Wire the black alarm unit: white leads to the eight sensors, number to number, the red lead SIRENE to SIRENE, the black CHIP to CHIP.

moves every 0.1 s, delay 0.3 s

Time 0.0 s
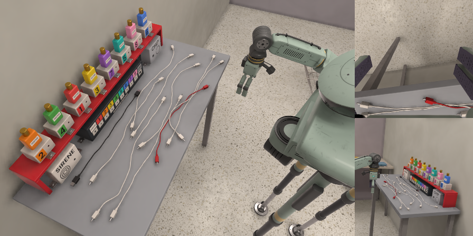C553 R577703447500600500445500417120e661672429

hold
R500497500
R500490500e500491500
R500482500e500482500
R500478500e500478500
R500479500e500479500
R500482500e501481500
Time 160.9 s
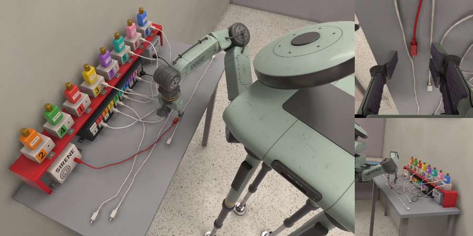C553 R496707409508599514413500549050e556653463

R500514500
R500506500
hold
hold
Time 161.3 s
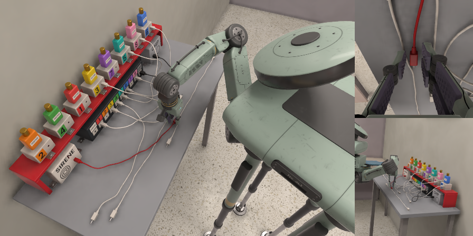C553 R496715408509599514414501550025e555655464

R500500500500500500479
hold
hold
hold
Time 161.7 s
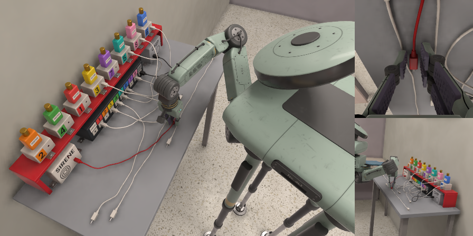C553 R496717409509599514414500551021e554656464

hold
hold
hold
hold
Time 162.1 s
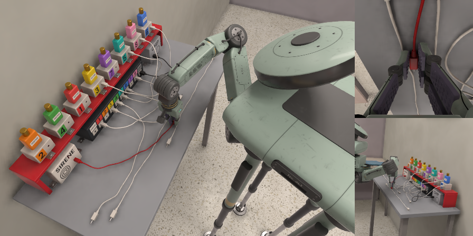C553 R496717409509599514414501551013e554656464

R500491500500499500500
R499480500500496500500
R497472499500490500500
R494470496500484500500
R489471493500481500500
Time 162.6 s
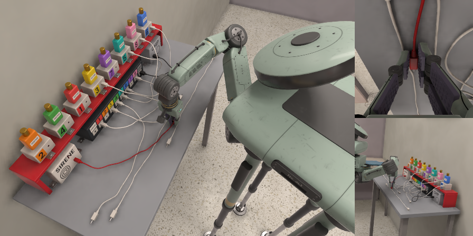C553 R496716409508599514414500550013e555655464

R485473491500481499500
R482474489500480499500
R480475488500480500500
R478478487500481501500
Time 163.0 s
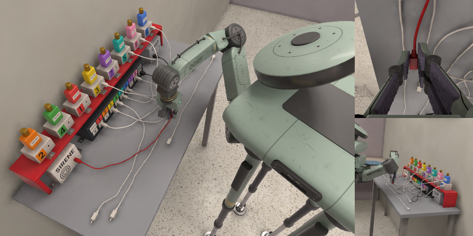C553 R493703407505599515405500531013e552654463

R476482486501481501500
R474486486501481500500
R472490485500481500500
R470496485500481500500
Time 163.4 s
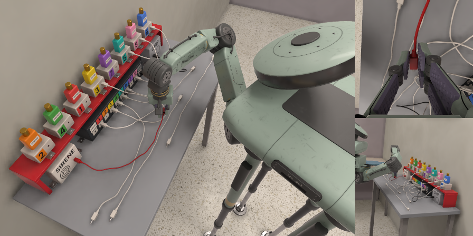C553 R485692402501599515400501502013e540652460

R470501486500481501500
R470503486500480501500
R470505486500481501500
R469507486500481501500
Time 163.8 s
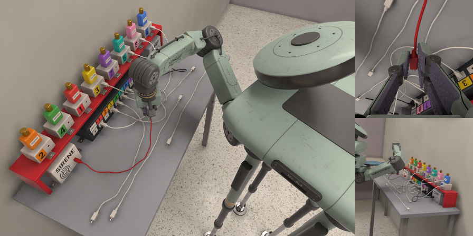C553 R472688395497599516404501473013e527652455

R470508487500481501500
R470509488500481500500
R470511489500481500500
R470513492500481501500
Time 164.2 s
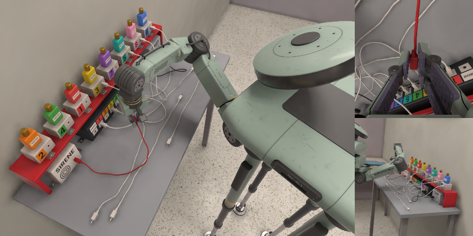C553 R459690389492599514416501446013e515656451

R471516495499480501500e487514496
R473519500500481501500
R474522503500482501500
R475524505500486501500
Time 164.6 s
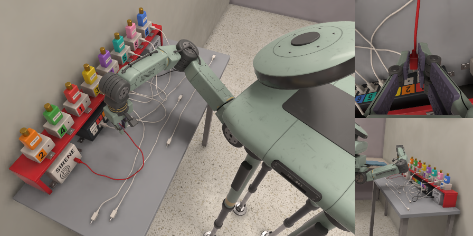C553 R446695384489599511434501424013e505662446

R474525507500491501500
R477520508500495500500
R482512508
R490505505
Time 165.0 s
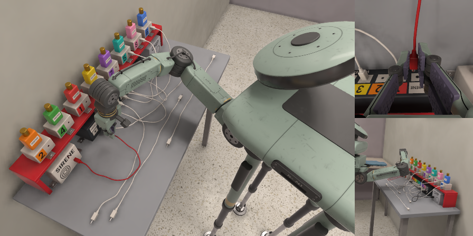C553 R434704385486599508456501410013e500669446

hold
hold
hold
hold
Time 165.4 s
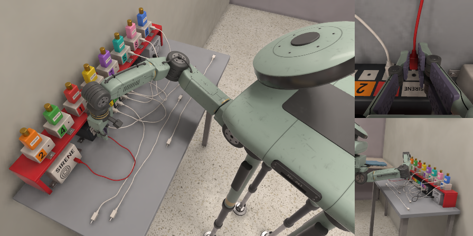C553 R427710388486599507460501408013e498673445

R498500501
R496500502
R495500502499500501500
R495500501
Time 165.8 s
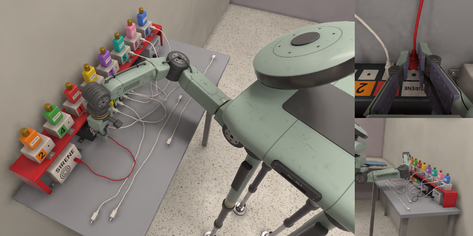C553 R426710388485599507460501408013e498673445

R495500502
R495500502
R494500503e499496498
R494500503
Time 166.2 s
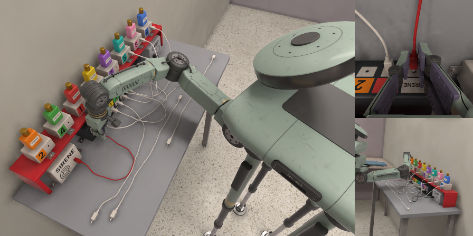C553 R424710389485599506460500408013e498674445

R493500503
R491500504
R490500505
R490500505
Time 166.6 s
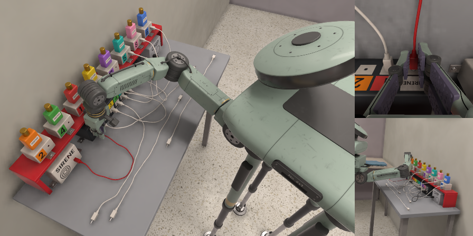C553 R423710389486599506460500408013e497673444

hold
hold
R496500502
R499500501501501503512
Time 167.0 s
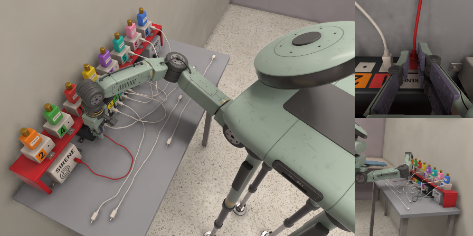C553 R422710390487599506461500408013e496673443

R500500501
R501500500500501501500
hold
R501498500
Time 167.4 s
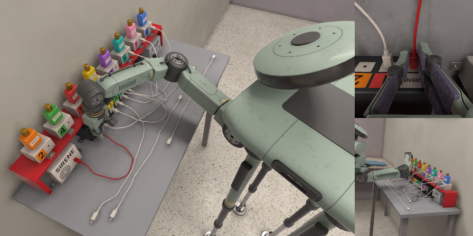C553 R422710390485599506460500408017e497673444

R503492499
R508484497500501500500
R517481493500507500500
R526482493500514500500e510484503
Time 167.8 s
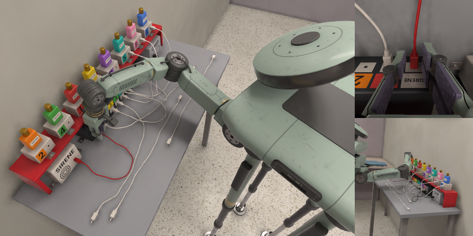C553 R422709390485599506459500409025e497673444

R531487504500517500500
R531493516500518499500
R529497524500519499500
R527499527500519499500
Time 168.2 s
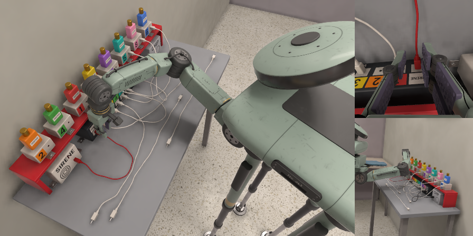C553 R431702388485599508447499415025e499668444

R528500528500519499500e528496519
R529500526500519499500e530495518
R530500524500519500500e530496516
R531500523500518500500e530498515
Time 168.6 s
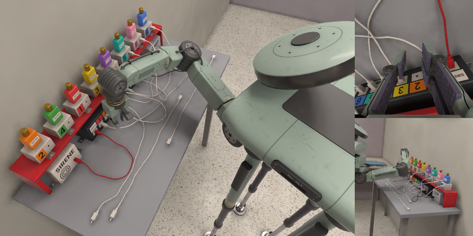C553 R443700398488599512426499433025e509666452

R532500523500519499500e531497514
R532500523500519499500e536489511
R532500523500519499500e542481508
R532499523500519499500e541486507
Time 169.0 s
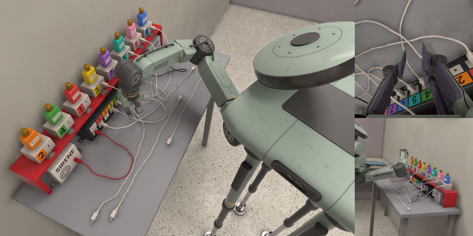C553 R457700409492599515410499457025e523665460

R532499523500519499500e538494507
R531500523500519500500e537498506
R532500523500519500500e538499505
R531500522499518499500
